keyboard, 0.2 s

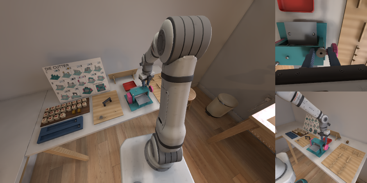R 66 527 538, 0 100 0, 86 0 51, 34. Base. Camera 657, 0 75 66, 100 0 0

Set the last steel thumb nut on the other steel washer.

> a1 r18 q2
